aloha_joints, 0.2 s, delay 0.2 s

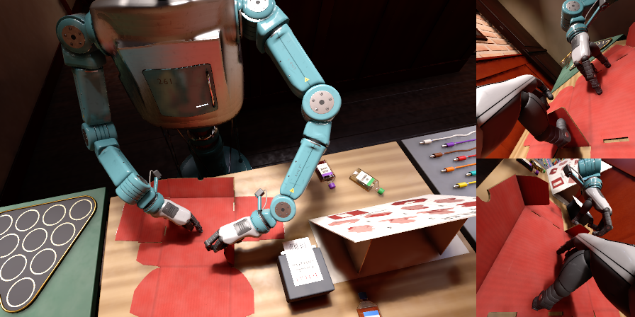R joints 29 14 -37 91 40 -65 -28, 470 -41 13, 1 1 -100, 47 88 2, 71, tips 15 -13 122, 15 101 125, 6 44 75. L joints 73 31 -104 64 2 30 63, 567 75 60, 18 -46 -87, -30 81 -50, 31, tips 16 -15 107, 16 -78 107, 6 -44 74. Torso joints 277. Base. Camera 785 152 808, -57 0 -82, 8 100 -6
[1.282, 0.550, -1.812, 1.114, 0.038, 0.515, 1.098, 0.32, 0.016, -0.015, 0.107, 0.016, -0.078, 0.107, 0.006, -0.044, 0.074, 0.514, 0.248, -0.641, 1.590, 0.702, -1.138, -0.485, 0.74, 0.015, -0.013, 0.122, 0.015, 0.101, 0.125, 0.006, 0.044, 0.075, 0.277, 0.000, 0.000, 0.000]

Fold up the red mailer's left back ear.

[1.399, 0.407, -2.001, 1.044, -0.022, 0.480, 1.270, 0.31, 0.016, -0.015, 0.107, 0.016, -0.078, 0.107, 0.006, -0.044, 0.073, 0.504, 0.249, -0.648, 1.554, 0.709, -1.117, -0.515, 0.59, 0.012, -0.007, 0.123, 0.018, 0.090, 0.127, 0.006, 0.044, 0.075, 0.276, 0.000, 0.000, 0.000]
